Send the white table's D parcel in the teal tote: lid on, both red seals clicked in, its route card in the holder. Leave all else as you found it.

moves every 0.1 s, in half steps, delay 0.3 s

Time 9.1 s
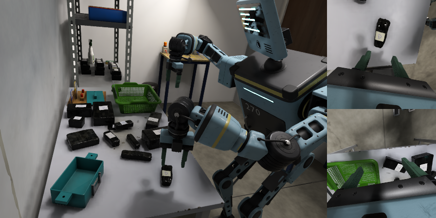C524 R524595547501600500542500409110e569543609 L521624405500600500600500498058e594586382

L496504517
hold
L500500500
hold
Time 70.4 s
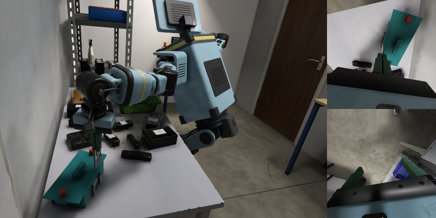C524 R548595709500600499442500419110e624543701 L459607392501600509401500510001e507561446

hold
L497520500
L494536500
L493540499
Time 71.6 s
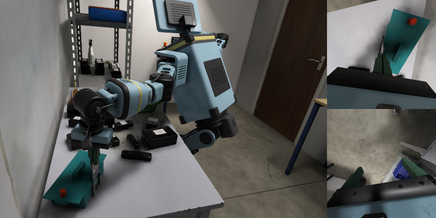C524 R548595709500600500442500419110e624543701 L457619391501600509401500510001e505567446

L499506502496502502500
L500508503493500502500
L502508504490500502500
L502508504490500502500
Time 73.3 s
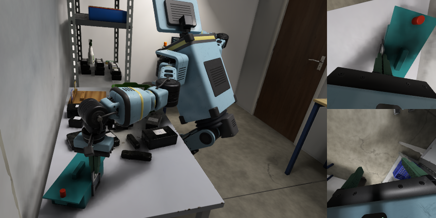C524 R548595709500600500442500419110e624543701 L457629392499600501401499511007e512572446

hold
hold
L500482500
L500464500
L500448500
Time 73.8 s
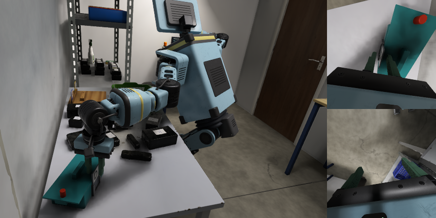C524 R548595709500600500442500419110e624543701 L457630392500600501401499511029e512572446

L500436500
L499432502
L499438502
L500452500
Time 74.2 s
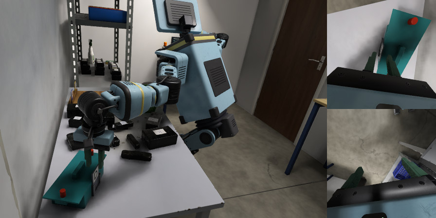C524 R548595709500600500442500419110e624543701 L457621392499600501401499511029e512569446

L501468498
L500484500
hold
L500500500
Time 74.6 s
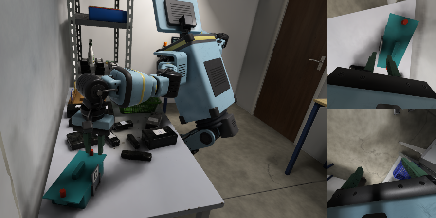C524 R548595709500600500442500419110e624543701 L457609392499600501401499511029e511563446

hold
hold
hold
hold
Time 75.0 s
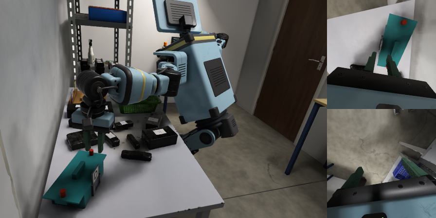C524 R548595709500600500442500419110e624543701 L457607392499600501401499511029e510561446

hold
hold
hold
hold
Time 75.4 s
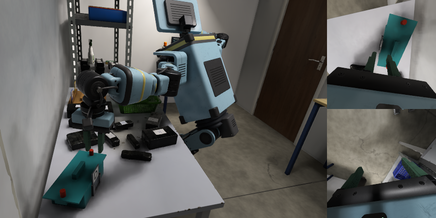C524 R548595709500600500442500419110e624543701 L457607392499600501401499511029e510561446

done
